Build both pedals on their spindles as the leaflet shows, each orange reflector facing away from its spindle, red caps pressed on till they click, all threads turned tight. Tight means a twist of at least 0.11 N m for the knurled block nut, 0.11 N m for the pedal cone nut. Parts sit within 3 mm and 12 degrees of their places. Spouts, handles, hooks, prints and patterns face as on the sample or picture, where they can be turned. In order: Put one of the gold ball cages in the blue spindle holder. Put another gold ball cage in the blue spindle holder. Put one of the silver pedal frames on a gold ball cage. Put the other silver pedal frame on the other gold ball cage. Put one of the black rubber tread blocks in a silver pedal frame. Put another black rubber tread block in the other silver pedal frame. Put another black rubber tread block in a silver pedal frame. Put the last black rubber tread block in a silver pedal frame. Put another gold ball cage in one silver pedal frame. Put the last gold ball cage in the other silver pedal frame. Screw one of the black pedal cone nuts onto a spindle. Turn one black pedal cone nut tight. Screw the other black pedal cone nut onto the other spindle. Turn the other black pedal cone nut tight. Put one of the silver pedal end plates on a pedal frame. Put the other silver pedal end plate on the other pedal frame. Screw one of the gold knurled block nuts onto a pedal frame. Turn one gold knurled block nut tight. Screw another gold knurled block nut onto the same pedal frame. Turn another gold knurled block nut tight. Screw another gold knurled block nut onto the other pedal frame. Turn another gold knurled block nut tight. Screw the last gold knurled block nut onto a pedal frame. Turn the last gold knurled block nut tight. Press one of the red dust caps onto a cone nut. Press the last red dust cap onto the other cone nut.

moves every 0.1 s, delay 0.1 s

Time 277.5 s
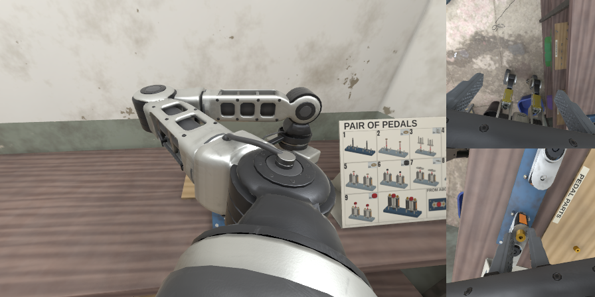C532 R539585335500600500441500581020e467533338 L393530227500600500527500596110e428487165 E426532

R500499500500496500500
R500500500500476500500
R500500500500456500500
R500500500500448500500
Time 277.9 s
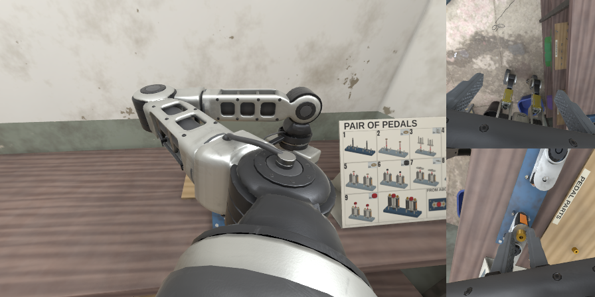C532 R539585335500600500424500565020e467531338 L393530227500600500527500596110e428487165 E426532

R500500500500446500500
R500500500499446500500
R500500501500446500500e501497500
R500500501500446500500
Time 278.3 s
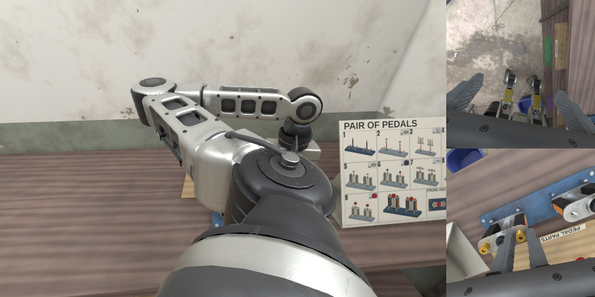C532 R539585335500600500400500499020e467529338 L394530227500600500527500596110e428487165 E426532

R500500500500446499500
R500500500500446500500
R500500499500446500500
R501500500500446500500
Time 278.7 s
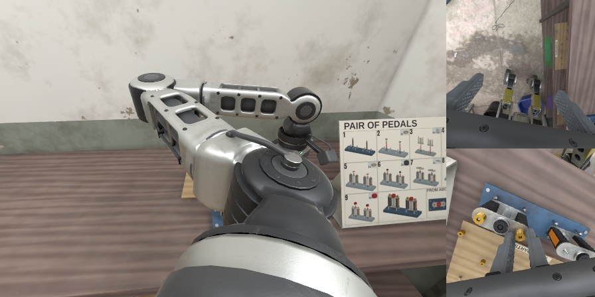C532 R539585335500600500433500426020e467526338 L393530227500600500527500596110e428487165 E426532

R500500500500446500500
R500500500500446500500
R500500500500446500500
R500500500500446500500
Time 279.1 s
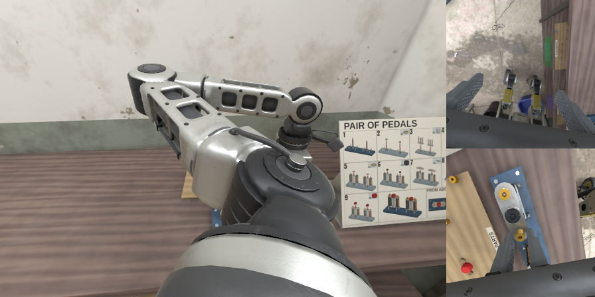C532 R539585335500600500509500400020e467522337 L393530227500600500527500596110e428487165 E426532

R500500500500446500500
R500500500500446500500e499493498
R500500500500446500500
R500500500500446500500
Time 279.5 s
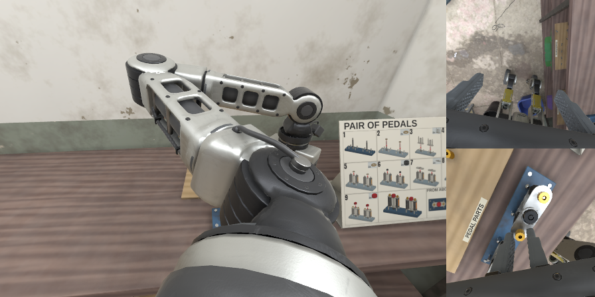C532 R539585335500600500579500439020e468518336 L394530227500600500527500596110e428487165 E426532

R500500500500446500500
R500500500500446500500
R500500500500446500500e502491498
R500500500500446500500
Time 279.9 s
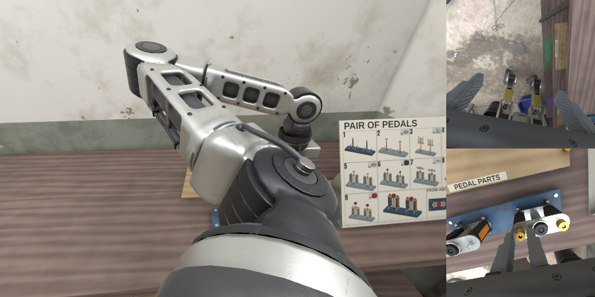C532 R539585335500600499599500517020e468514335 L393530227500600500527500596110e428487165 E426532

R500500500500446500500
R500500500500446500500
R500500500500450500500
R500500500500469500500
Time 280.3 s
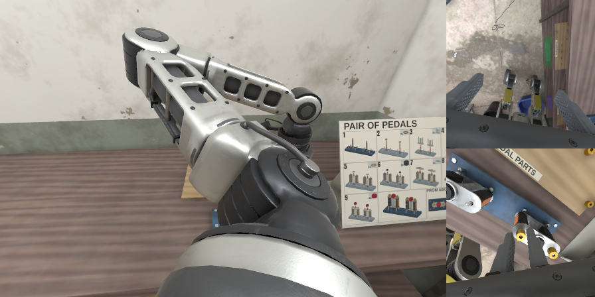C532 R539585335500600500555500584020e470509334 L393530227500600500527500596110e428487165 E426532

hold
hold
R500500500500500500488
hold
